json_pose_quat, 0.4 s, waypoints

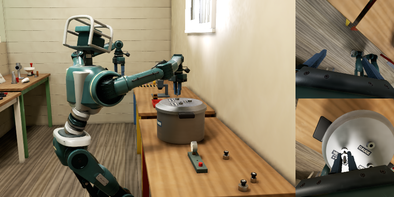R 569 -67 271, 0 0 -100, 36 -93 0, 17. L 401 440 351, 0 0 -100, 0 -100 0, 110. Base. Camera -506 -1622 629, 47 86 -20, 87 -49 -1
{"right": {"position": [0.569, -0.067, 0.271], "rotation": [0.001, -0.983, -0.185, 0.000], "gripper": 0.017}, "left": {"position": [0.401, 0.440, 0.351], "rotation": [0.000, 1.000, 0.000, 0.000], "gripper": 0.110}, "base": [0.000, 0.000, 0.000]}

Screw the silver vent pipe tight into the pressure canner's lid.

{"right": {"position": [0.569, -0.067, 0.260], "gripper": 0.000}}
